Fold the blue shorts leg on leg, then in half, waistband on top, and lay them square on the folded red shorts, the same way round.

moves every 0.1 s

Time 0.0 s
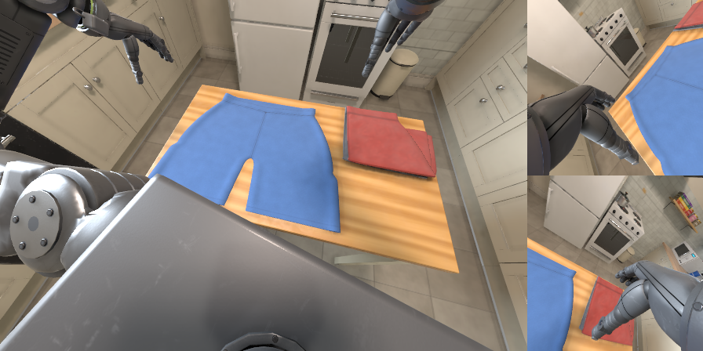C563 R553551343500600500546500589081t513490603i518589604m503590605r489590602l476588586e587499260 L434565359500600500454500411081t513510603i518411604m503410605r489410602l476412586e382555285 E527562

R500499498 L500499499
R500500498500500501500
R497502498500501505500
R492505498499502511500e503504502 L501499498
R484507498498503520500e505506502
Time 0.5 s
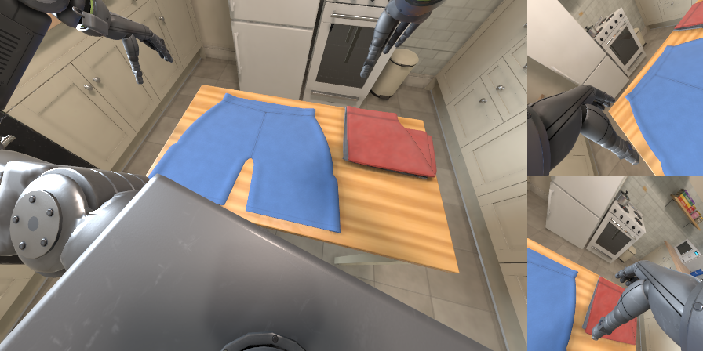C563 R552551343495600499546503589081t513490603i518589604m503590605r489590602l476588586e588499260 L434565359500600500454500411081t513510603i518411604m503410605r489410602l476412586e382555285 E527562

R476507498496505529500e508509502
R469505499495507539500e512513502
R464500501495511548500e515516503
R461491505494516557500e518519502
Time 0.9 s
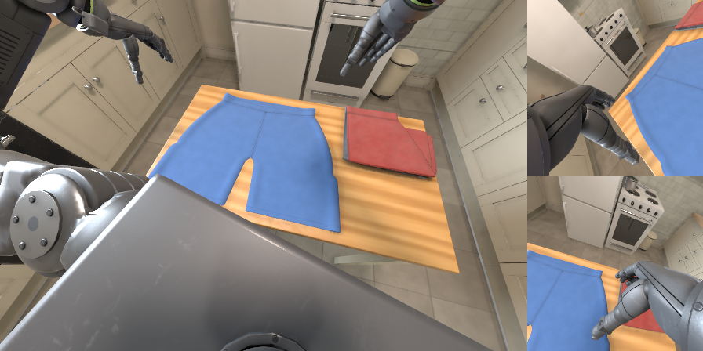C563 R543553343465594496547521585081t513490603i518589604m503590605r489590602l476588586e591503261 L434565358500600500454500411081t513510603i518411604m503410605r489410602l476412586e382555285 E527562

R464479510493521565500e521522501
R472465518491526572500e522526501
R488452528490532578500e524528499
R511443538487539582500e525531498
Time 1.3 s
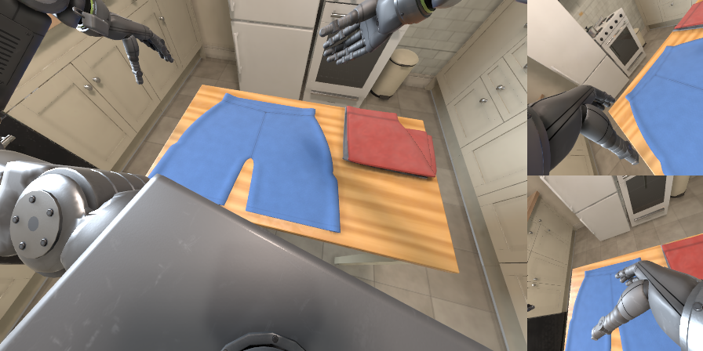C563 R529543349408537509533565569081t513490603i518589604m503590605r489590602l476588586e598510261 L434565358500600500454500411081t513510603i518411604m503410605r489410602l476412586e382555285 E527562

R539442547484545585500e525533496
R570450553480550587500e525535495
R601468553477553588500e525537493
R626493548473556588500e524536491
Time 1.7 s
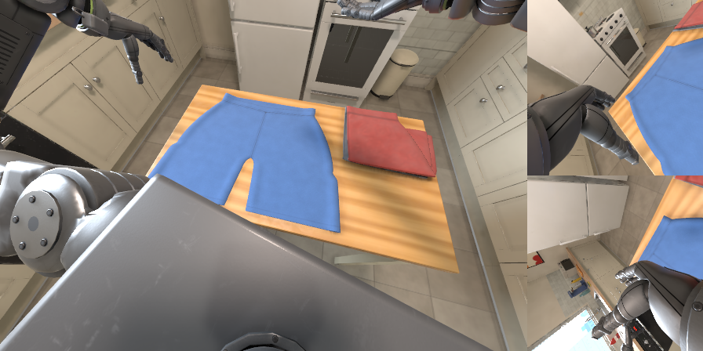C563 R546523367429459557486588546081t513490603i518589604m503590605r489590602l476588586e606520259 L434565358500600500454500411081t513510603i518411604m503410605r489410602l476412586e382555285 E527562

R642523537470558587500e522536490
R647552520467558586500e521535487
R643575500465557585500e520535484
R629591481465554585500
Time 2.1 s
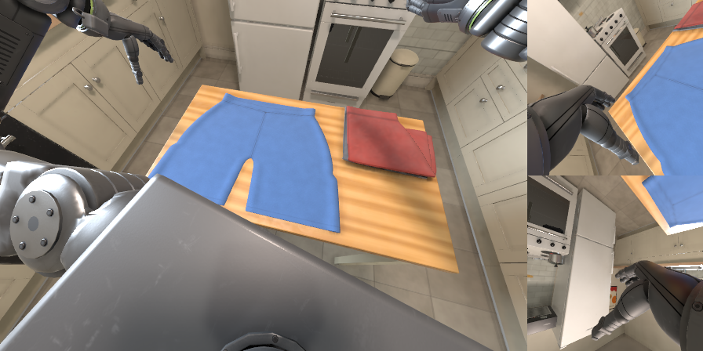C563 R595534378525463589436563544081t513490603i518589604m503590605r489590602l476588586e613531255 L433565358500600500454500411081t513510603i518411604m503410605r489410602l476412586e382555285 E527562

R610599464467551582500
R585600453469547578500
R562595446472543572500
R541585444474539565500
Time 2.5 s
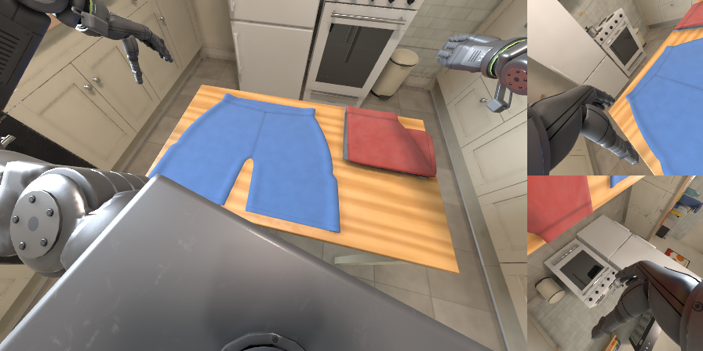C563 R626564367569530566427524564081t513490603i518589604m503590605r489590602l476588586e618540249 L433565358500600500454500411081t513510603i518411604m503410605r489410602l476412586e382555285 E527562

R524572446477534557500
R512557452480529549500
R504543459483523541500
R500531468487518532500
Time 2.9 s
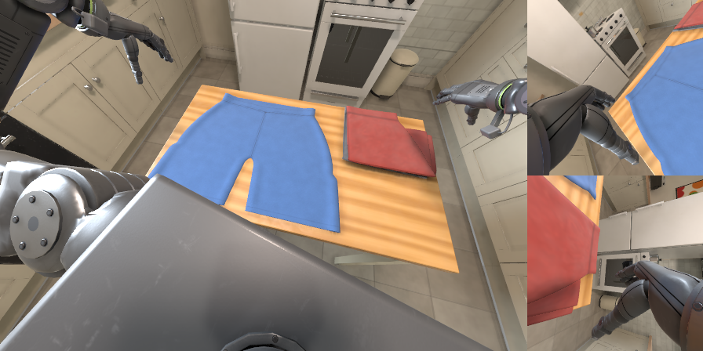C563 R633591348546585524451502587081t513490603i518589604m503590605r489590602l476588586e620546244 L433565358500600500454500411081t513510603i518411604m503410605r489410602l476412586e382555285 E527562

R498521476490512523500
R498512485494508514500
R499505492497504507500
hold
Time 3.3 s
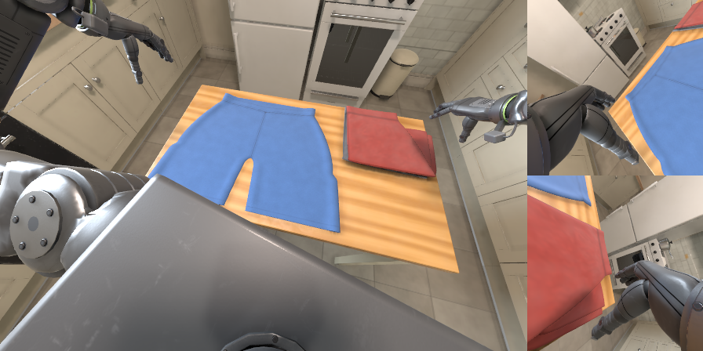C563 R632597341529595512461500592081t513490603i518589604m503590605r489590602l476588586e621548242 L433565359500600500454500411081t513510603i518411604m503410605r489410602l476412586e382555285 E527562

hold
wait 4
R499498498
hold
R500499498
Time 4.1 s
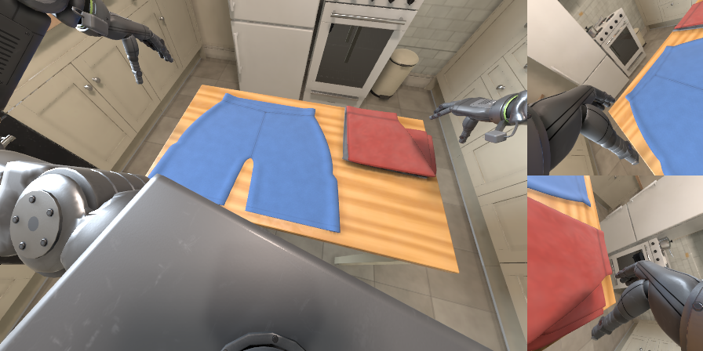C563 R632597341529595512461500592081t513490603i518589604m503590605r489590602l476588586e621548242 L433565359500600500454500411081t513510603i518411604m503410605r489410602l476412586e382555285 E527562

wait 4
L500500499
L501502499500501499500
L502505498499502499500
L503508497498504498500e501507501
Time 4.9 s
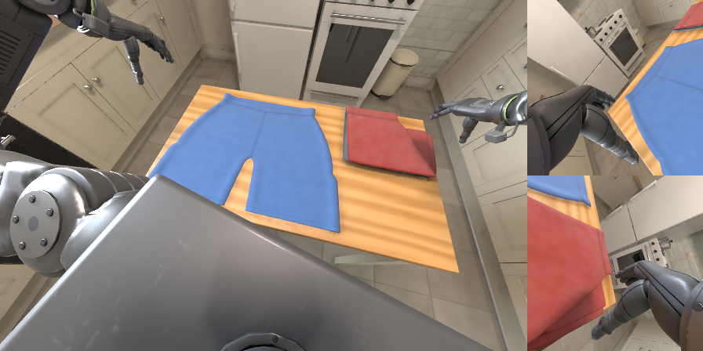C563 R632597341529595512461500592081t513490603i518589604m503590605r489590602l476588586e621548242 L434566359501600499453500412081t513510603i518411604m503410605r489410602l476412586e382555285 E527562

L504512496498505497500e502511501
L507515496497507495500e502515501
L510518496497508494500e502517500
L514520495496510493500e504520503
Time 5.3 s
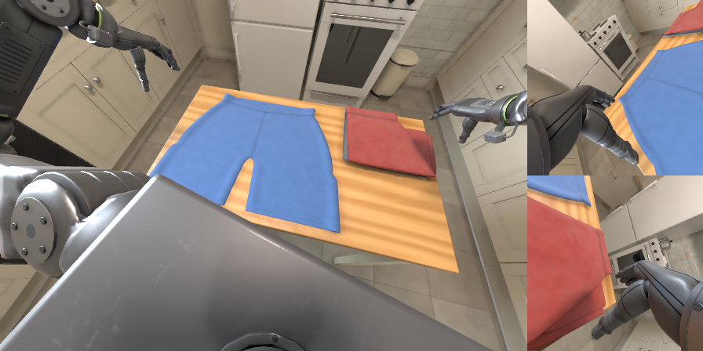C563 R632597341529595512461500592081t513490603i518589604m503590605r489590602l476588586e621548242 L436571358505600496447499415081t513510603i518411604m503410605r489410602l476412586e382559285 E527562

L518522495497512492500e506523505
L523524494497514490500e507525505
L529525494497516489500e509527508
L536525493497519488500e512528512
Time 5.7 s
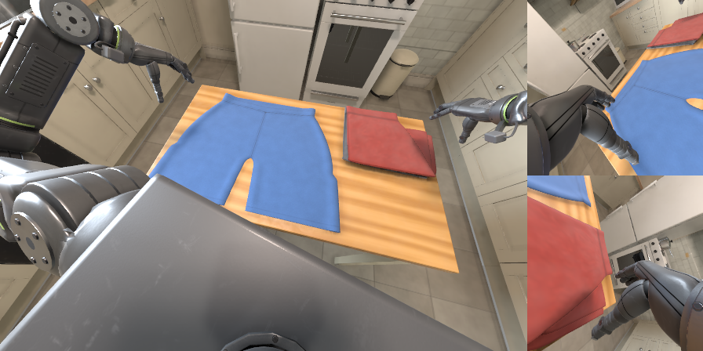C563 R632597341529595512461500592081t513490603i518589604m503590605r489590602l476588586e621548242 L443578356514599491436502424081t513510603i518411604m503410605r489410602l476412586e384567286 E527562

L544524492498521486500e515530515
L552522491499523485500e518530519
L558519489500525484500e522530523
L565515486501527484500e526528527
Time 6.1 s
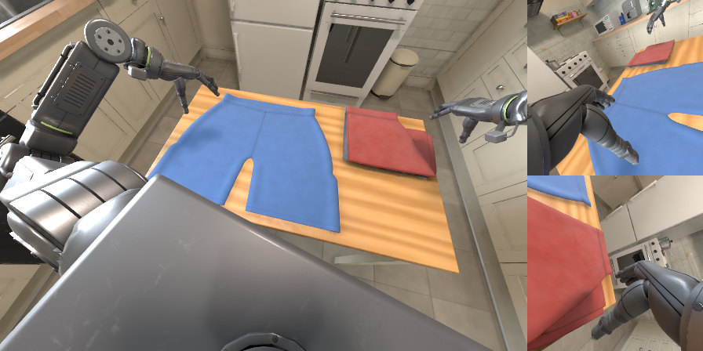C563 R632597341529595512461500592081t513490603i518589604m503590605r489590602l476588586e621548242 L459586353526595484420512442081t513510603i518411604m503410605r489410602l476412586e389577292 E527562

L571511483502529484500e530526531
L576506479504531484500e533522535
L578501475505532484500e536518538
L579496471506533485500e539512541
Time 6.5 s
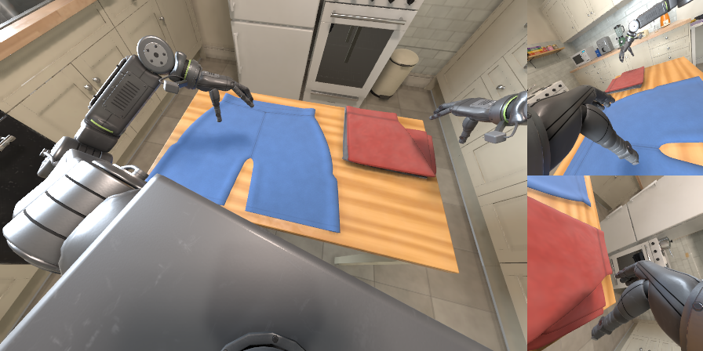C563 R632597341529595512461500592081t513490603i518589604m503590605r489590602l476588586e621548242 L483589347535591476408528472081t513510603i518411604m503410605r489410602l476412586e399584303 E527562

L577493466507534486500e541505543
L574491462509534488500e542498543
L569491458510534490500e542490543
L562492456511533492500e542483542
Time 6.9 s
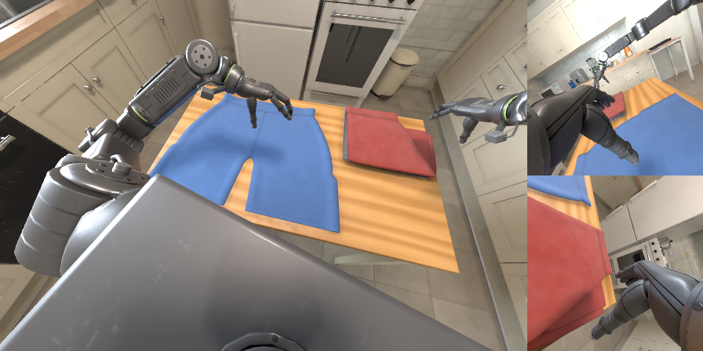C563 R632597341529595512461500592081t513490603i518589604m503590605r489590602l476588586e621548241 L507587336536588470409541511081t513510603i518411604m503410605r489410602l476412586e412584317 E527562

L554494456511532495500e541476540
L545497458512530497500e539470537
L537501461512528499500e537465533
L528505465513526501500e533460529
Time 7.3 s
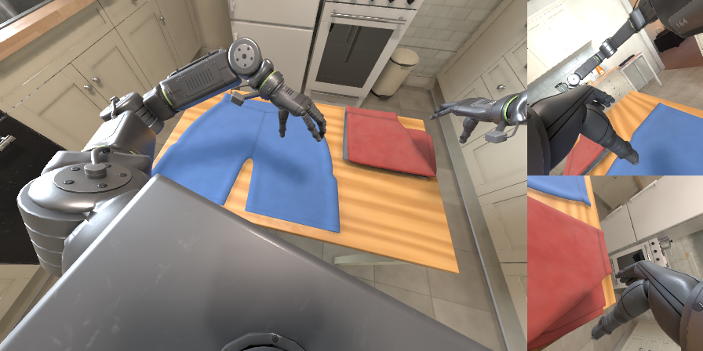C563 R632597341529595512461500592081t513490603i518589604m503590605r489590602l476588586e621548241 L523586322529591470421541546081t513510603i518411604m503410605r489410602l476412586e425575329 E527562

L520509471513523503500e530456525
L512511478513521505500e527454521
L506513485513518506500e522454516
L501513491513515507500e519455512
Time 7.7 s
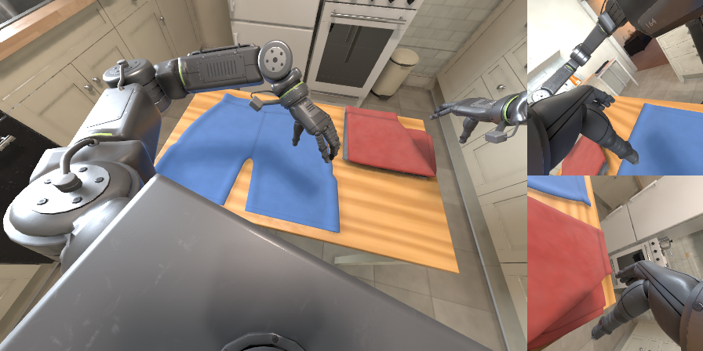C563 R632597341529595512461500592081t513490603i518589604m503590605r489590602l476588586e621548241 L529590315518596478434529570081t513510603i518411604m503410605r489410602l476412586e434561336 E527562

L496514497512512507500e518454509
Re500500503 L493513502512510507500e514457505
L490512506511508507500e512462503
L489509508510506507500e510466501
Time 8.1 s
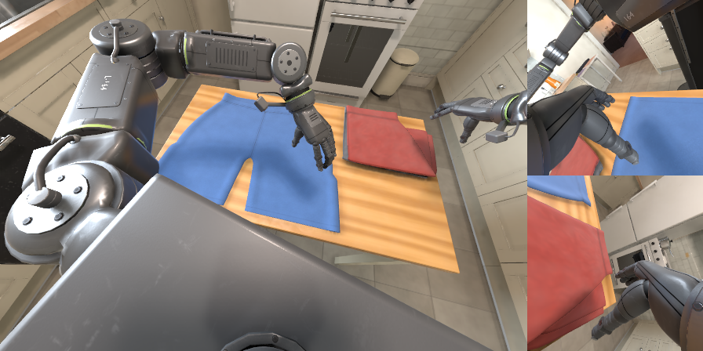C563 R632597341529595512461500592081t513490603i518589604m503590605r489590602l476588586e621548241 L527594315508599489442514580081t513510603i518411604m503410605r489410602l476412586e438547339 E527562

L489508509508505506500e507468499
L490506510507503505500e505473498
L491504509506502504500e504479498
L493502507505501503500e504486499
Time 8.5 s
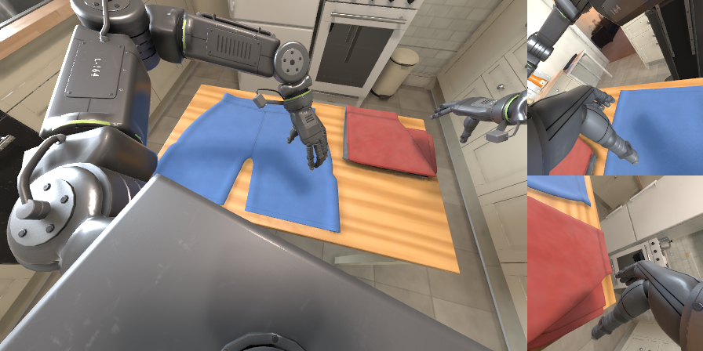C563 R632597341529595512461500592081t513490603i518589604m503590605r489590602l476588586e621547241 L524596318502600497445503584081t513510603i518411604m503410605r489410602l476412586e440537338 E527562

L494501504503501502500e503489499
Le503496500
hold
hold
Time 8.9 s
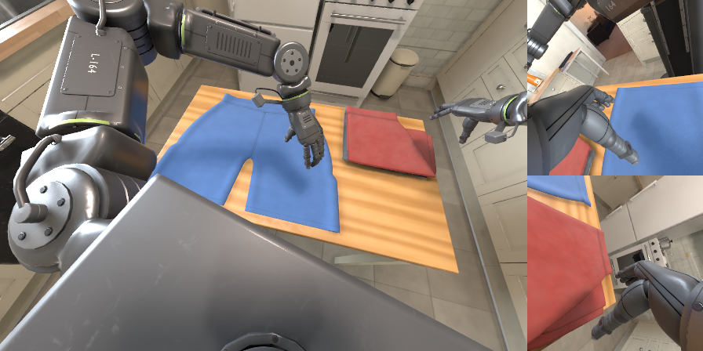C563 R632597341529595512461500592081t513490603i518589604m503590605r489590602l476588586e621548241 L522597320500600500446500584081t513510603i518411604m503410605r489410602l476412586e440536338 E527562

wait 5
L498499499
hold
hold
hold
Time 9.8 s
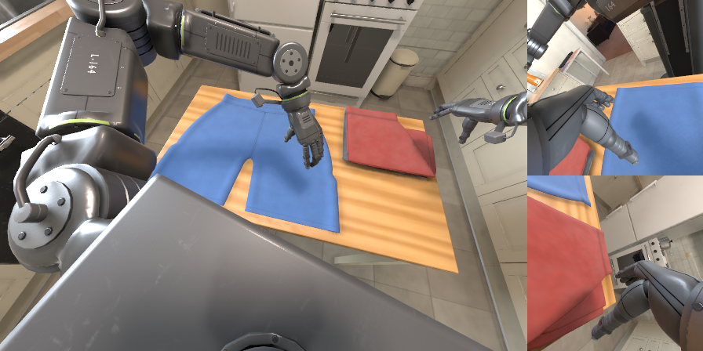C563 R632598341529595512461500592081t513490603i518589604m503590605r489590602l476588586e621548241 L522597320500600500446500584081t513510603i518411604m503410605r489410602l476412586e440536338 E527562

hold
B500501505
B500503514
L499500499 B501505525
B501507536
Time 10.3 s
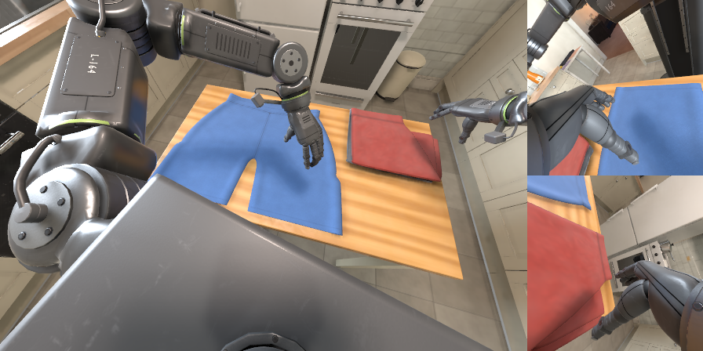C563 R632598341529595512461500592081t513490603i518589604m503590605r489590602l476588586e620548242 L522597320500600500446500584081t513510603i518411604m503410605r489410602l476412586e439536338 E527562

B502510546
B502512555
B502513563
B501514570
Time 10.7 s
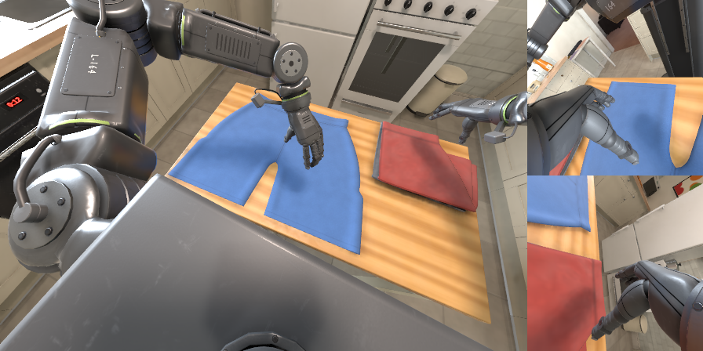C563 R632598341529595512461500592081t513490603i518589604m503590605r489590602l476588586e621548241 L522598320500600500446500584081t513510603i518411604m503410605r489410602l476412586e440536338 E527562

B501516576
B502517579
B502517582
B502517582
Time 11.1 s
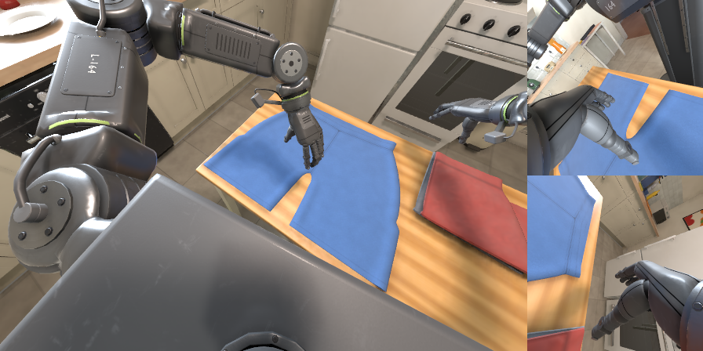C563 R632597341529595512461500592081t513490603i518589604m503590605r489590602l476588586e621548241 L522597319500600500446500584081t513510603i518411604m503410605r489410602l476412586e440536338 E527562

B502517582
B502516579
L499499499 B502515575
B501515570
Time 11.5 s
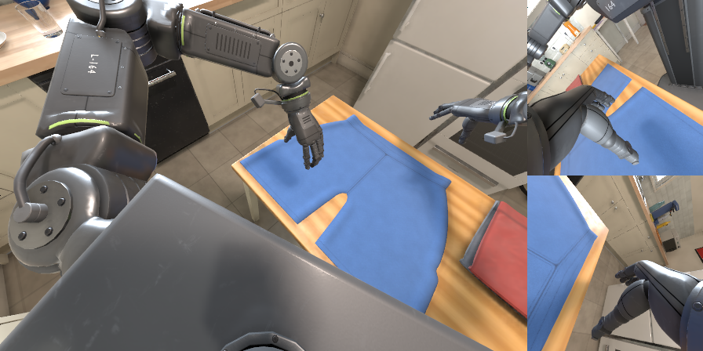C563 R632597340529595512461500592081t513490603i518589604m503590605r489590602l476588586e621548241 L522597319500600500446500584081t513510603i518411604m503410605r489410602l476412586e440536338 E527562

B501514563
B501512555
B502509546
B501507536
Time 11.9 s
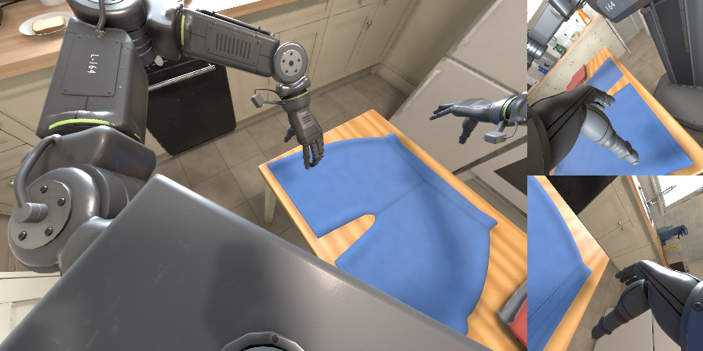C563 R632597340529595512461500592081t513490603i518589604m503590605r489590602l476588586e621548241 L522597319501600500446501584081t513510603i518411604m503410605r489410602l476412586e440536338 E527562

B501505526
B501503515
hold
hold
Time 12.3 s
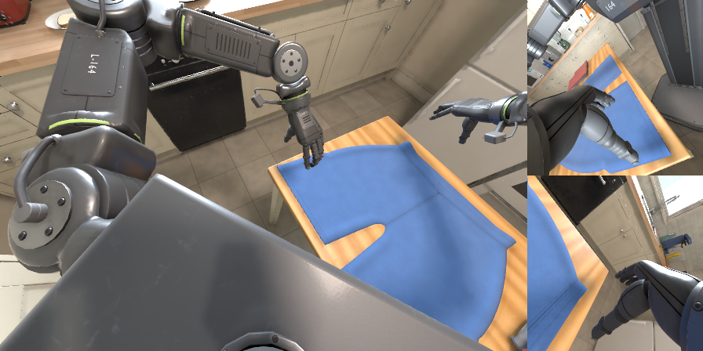C563 R632597340529595512461500592081t513490603i518589604m503590605r489590602l476588586e621548241 L522597319500600500446500584081t513510603i518411604m503410605r489410602l476412586e440536338 E527562

hold
hold
hold
hold
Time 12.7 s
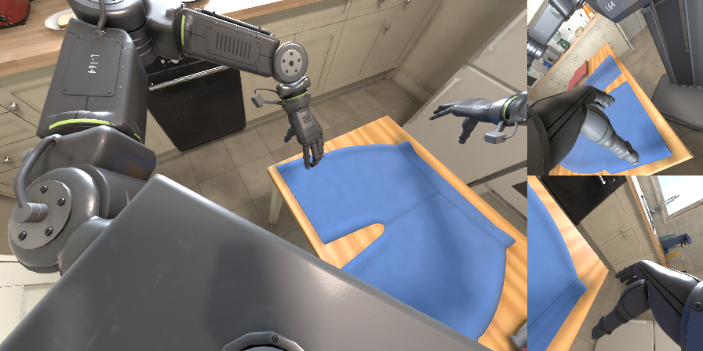C563 R632598341529595512461500592081t513490603i518589604m503590605r489590602l476588586e621548241 L522597320500600500446500584081t513510603i518411604m503410605r489410602l476412586e440536338 E527562

E494499
E472496
E439491
E405486
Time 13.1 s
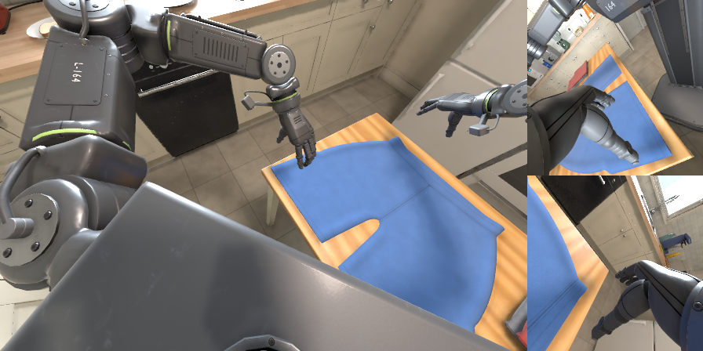C562 R622598352527595514453500588081t513490603i518589604m503590605r489590602l476588586e620548252 L514598321500600500438500579081t513510603i518411604m503410605r489410602l476412586e431536332 E522562

E379482
E367480
E372480
E394484
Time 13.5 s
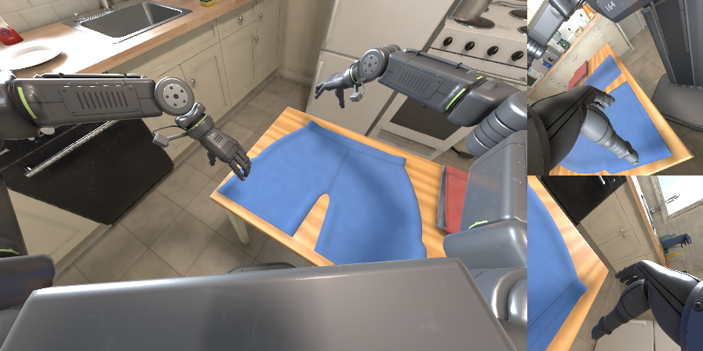C557 R548599396517595526415500553081t513490603i518589604m503590605r489590602l476588586e596549308 L470599316500600500407500538081t513510603i518411604m503410605r489410602l476412586e392537283 E492557

E429489
hold
hold
hold
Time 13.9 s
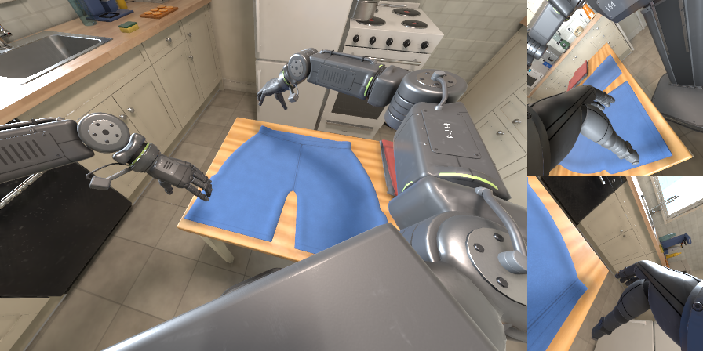C555 R507599402510595529405500531081t513490603i518589604m503590605r489590602l476588586e575550329 L451599305500600500401500514081t513510603i518411604m503410605r489410602l476412586e384538256 E478555

hold
hold
hold
R500504498t500501500i500499500m500499500r500499500l500499500 L500505499t500499500i500501500m500501500r500501500l500501500
R500510498t500505501i500497501r500497500l500498501 L500511499t500495502i500503501m500502500r500503500l500502501
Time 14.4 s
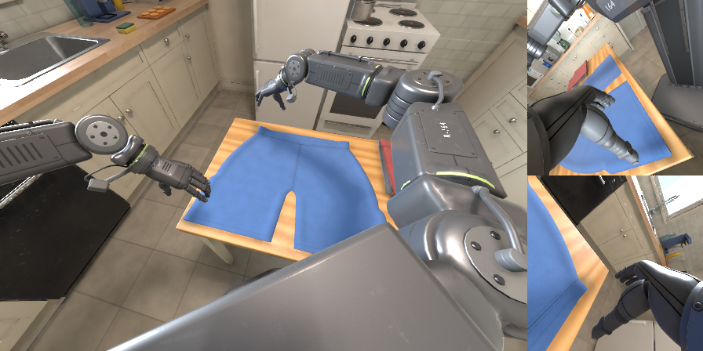C555 R507600402510595529405500531081t513490603i518588604m503589605r489589602l476587586e575550329 L451600305500600500401500514081t513510603i518412604m503411605r489410602l476413586e383538255 E478555

R499516498499500500500t500517504i500491503m500495501 L500517499t500498501i500502501r500502500l500501501
R499520499t500503501i500496501m500497500r500498500 L499521499t500491502i500505501r500504500l500503502
R499523498499500501500t500502500i500499500m500501500r500497500l500498501 L499525499500501500500t500484502i500509502m500503500r500503500
R499526498499500501500t500506500i500498500m500499500r500495500l500496502 L499527498t500497500i500503500m500505500r500504500l500502501
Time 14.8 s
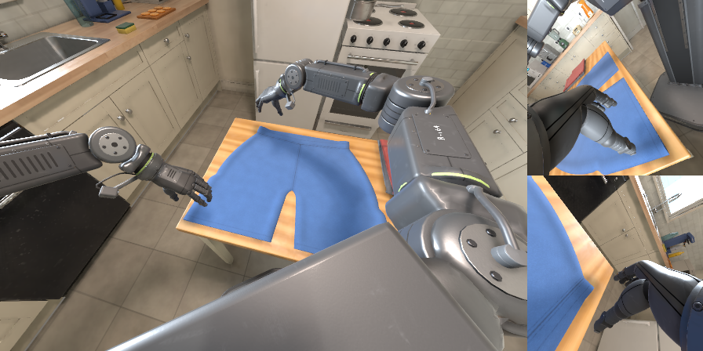C555 R506607402509595528405500531076t513497605i518583606m503587606r490586602l476585587e574553329 L451607305500600500401500514068t513498606i517422607m503414605r490415602l476416588e383541256 E478555

R499527497498499501500t500500499i500498499m500496499l500499501 L499529498i500498499m500505500r500504500l500502501e502513506
R499529498t500500499i500496500m500496500r500495500l500498501 L500530498t500503499i500495498m500505500r500505500l500504502e504512508
R499529498t500497499m500496500l501500500 L499530499501501500500t500500499i500496498m500505500r500504500
R499528498499500500500t500501499i500497500m500495500r500496500l500498501 L499530499t500497499i500499498m500505500r500504500l500503501
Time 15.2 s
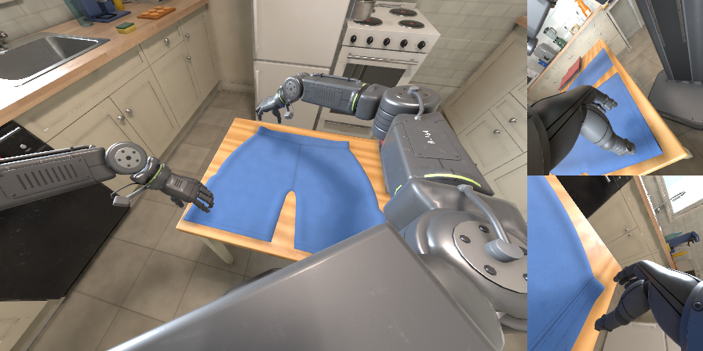C555 R506616402509596527405500530070t513499605i518579606m503583605r490580602l477583588e572557330 L450617305500600500401500515067t513500605i517421607m503420605r490420602l476420590e384545258 E478555

R499526497499500500500t500503500m500495500r500497500l500497501 L499528499t500497500i500498499m500501500r500502500l500501500
R499524497498500501500i500497500m500495500r500497500l500494503 L500526498t500484500i500503500m500505500r500503500l500501501
R499521498t500504500m500498500r500498500 L500522498t500498500i500498499m500503500l500501501
R499518498t501517500i500492500m500496500 L500518498i500501499r500502500
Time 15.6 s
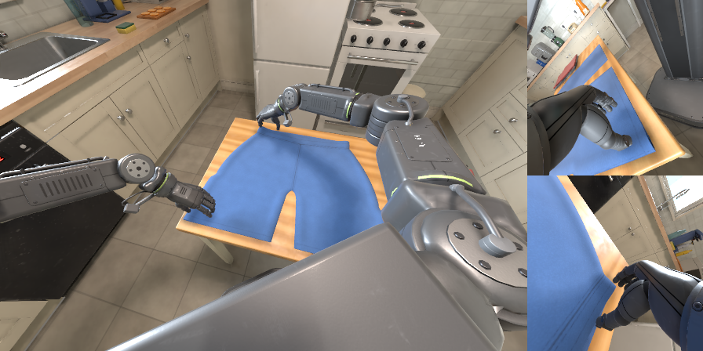C555 R506624401508597525405500530061t513503605i518576606m503577605r490577602l477578591e570562330 L450625305500600500401500516057t513492605i517421606m504424605r490423602l476421590e385550259 E478555

R499511498t500501500i500500499m500499500 L500512499
Rt500511500i500493500m500495500 L500506499i500502499
Rt499492499i500503500m499500500 Li500503500
Rt500494499m500501500
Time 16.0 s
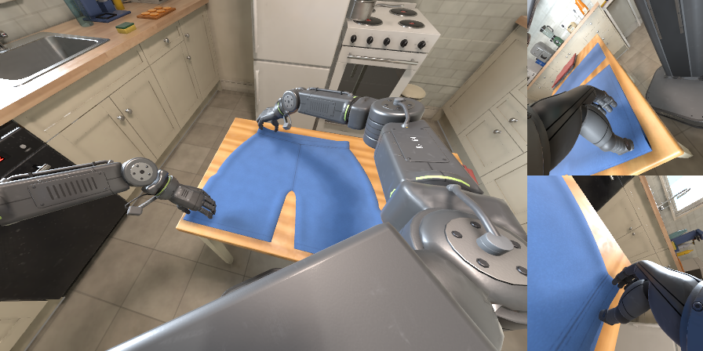C555 R505627401508597525405500530052t512509605i518573606m503574605r490577602l477577591e570563330 L450628305500600500401500516060t513496604i517423605m504424605r490424602l477423591e385552260 E478555

Rm500502500
hold
Rt500499500
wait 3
R500500499 L500501499500501500500
R500503500501499502500 L500503499
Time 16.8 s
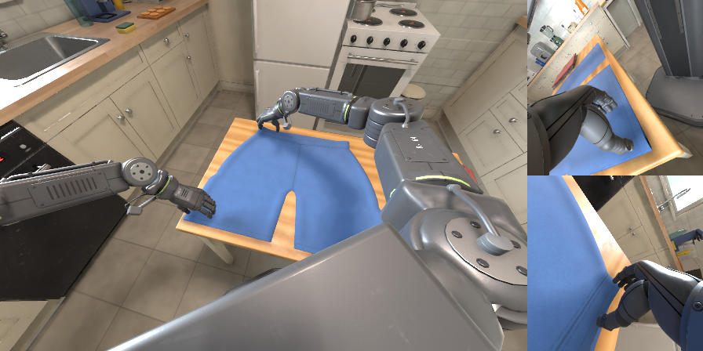C555 R505627401508597525405500530060t513503604i518575606m503576605r490577602l477577591e570563330 L450628305500600500401500516060t513496604i517424605m504424605r490424602l477423591e385552260 E478555

R500506500501498503500 L500505499
R501508500501498504500 L500507499
R501507500501499504500 L500506499
R501506501 L500505499
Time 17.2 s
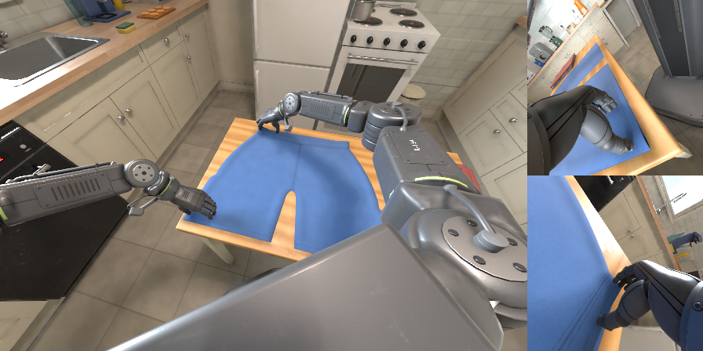C555 R505629402504597526404496528060t513503604i518575606m503576605r490577602l477577591e570566329 L450630305500600500401500516060t513496604i517424605m504424605r490424602l477423591e385554260 E478555

R501504500 L500504499
R500503500 L500503499
R500503500 L500503499
R500503500 L500503499
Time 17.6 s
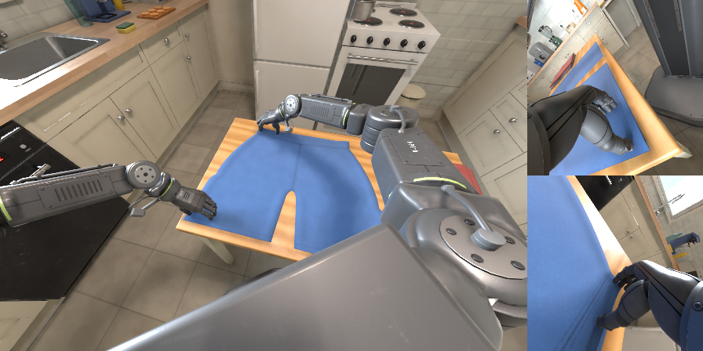C555 R505631402502597526404495528060t513503604i518575606m503576605r490577602l477577591e569567329 L450631305500600500401500516060t513497604i517424605m504424605r490424602l477423591e386554260 E478555

R500503500 L500503499
R500503500 L500503499
L500503499499500500500
hold
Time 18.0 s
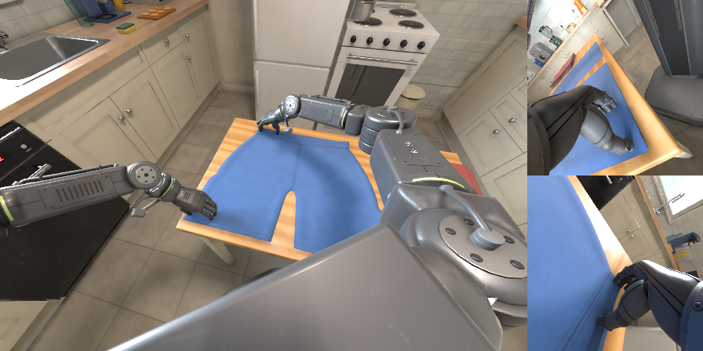C555 R505631403503596526404495528060t513503604i518575605m503576605r490577602l477577591e569568329 L450632305501600500401501516060t513497604i517425605m503425605r490424602l477423591e386555261 E478555

Li501500500
hold
hold
R501502499t500505501i500499500m500499500r500495500l500496501 L500502499t500496501i500501500m500501501r500505500l500503501
R502502499t500513500i500495500m500497500r500494500l500495501 L501502499t500490500i500504500m500502500r500506500l500505501
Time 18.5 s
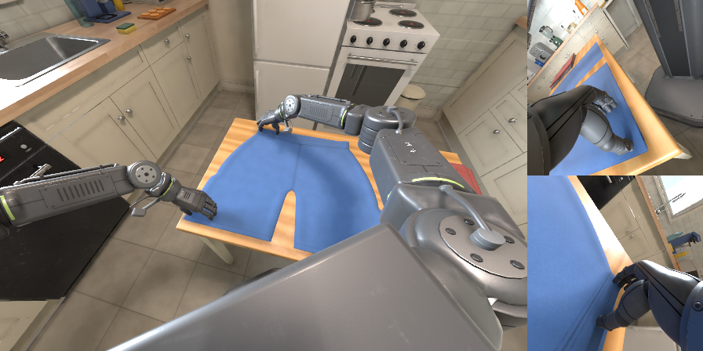C555 R505631403503597526404495529060t513503604i518575605m503575605r490574602l477575592e568568330 L450632305501600500401501516059t513496605i517425605m503425605r490426602l477425592e386555261 E478555

Rt501525498i500489500m500494500 Lt501479499i500510500m500505500l500504500
R502503499t502538492i500482499m500490499r500497500l500498500 L502503499t502467494i500516499m500509499
R502502498t504542486i499477496m500486498r500495500l500496500 L502502499t504459486i500524496m500514498r500504500l500502499
R502502498t503527490m500486498r500490500l500491500 L502502498t503473490m500514498r500509500l499506499
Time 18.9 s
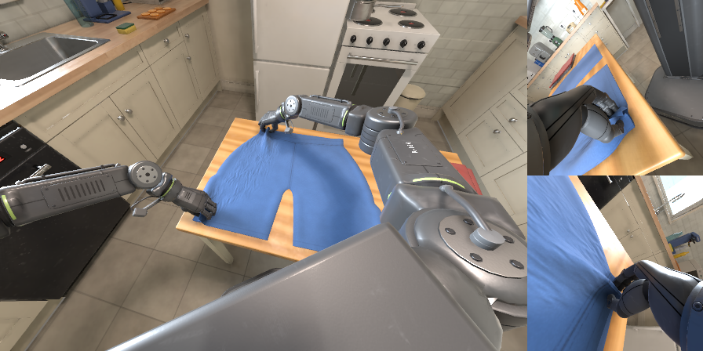C555 R506631402502597526404495528007t515541597i517556604m503563604r490568602l477570592e569568329 L451632305501600499401501516009t515460597i517442604m503436604r490431602l478432594e386555261 E478555

R503501498t501510496i500489497m500492499r500492500 L502502498t501489495i500513497m500508499r500507500l500507499
R503501498t499490504i501500500m500501500r500498500l500498500 L502501498t499511505i500498501m500500501r500502500l499500498
R504501498t498477507i501506501m500505501l500502500 L503501498t498525508i500492502m500495502
Rt498472508i500509502m500507502r500504500l500504500 Lt498529508i500489502m500493502r500498500l500495499
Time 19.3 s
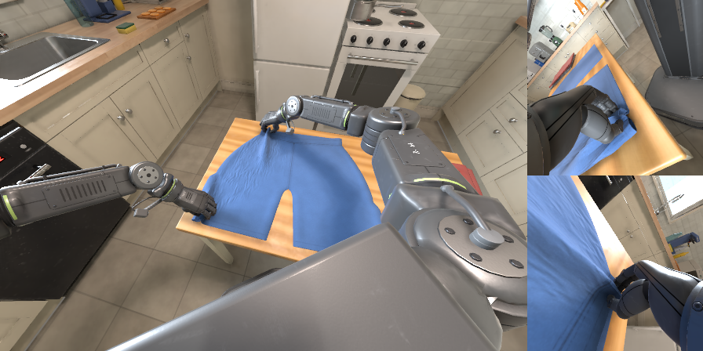C555 R507631402502596526404494528018t514530601i518558604m503562604r490564602l477566592e570568329 L452632305501600500401501516017t514471602i517443604m503439604r490435602l477434592e386555261 E478555

R503501498t498478505i500507501m500503501r500501500l500501500 L503501498t498520505i500491502m500496502r500501500l500499500
R503501498t499486502i500506501m500501501 L503502498t499513502i500492502m500497502r500501500
R503503499i500501500m500497500r500497500l500497500 L503502499t499507501i501497501m500501501r500503500l500503500
R504503499 Lt499506501m500501501
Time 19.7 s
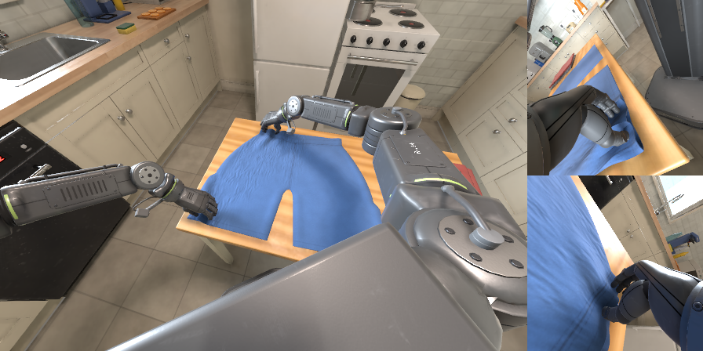C555 R508631402502596526404495528035t511516604i517564605m503563605r490564602l477565592e571568329 L452631305501600500401501516033t513484604i517438606m503438605r490437602l477435592e386555262 E478555

Rt501499501i500498500m500499500r500495500l500497500 L503503499t499500500i500501500r500505500l500504500
R504503498t502514498i500493499m500498499r500495500l500496500 L503502498t501489498i500506499m500502499r500506500l500506500
R504503498t504530491i500484497m500494498 L503502498t502474493i500513497m500505498
Rt507542479i500476492m500488496r500497500l500496500 L503502499t504461484i499520494m500509497r500503500l500504500
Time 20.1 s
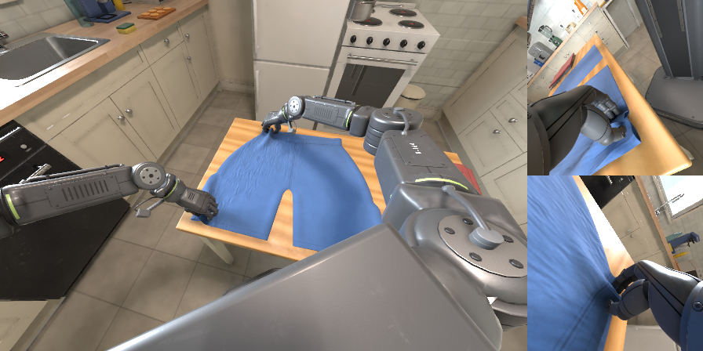C555 R509631402502596526404495528010t513534600i517556604m503558604r490559602l477561592e572568328 L453632305500600499401501516012t514469601i518446604m503442604r490443602l477441592e387555262 E478555

R503503498t506535480i500477492m500487496r500496500l500495500 L503502499t505463480i499521492m501511497r500503500l500503500
R503502498t503520489i499483494r500495500l500494500 L503501498t503478487i499516494m501510498r500505500l500505500
R504502498t503518490m501492498 L503501498t503482490i500517494r500505500l500505500
Rm501491498r500496500l501496500 L503502498t503484491i501516494r500505500l500505500
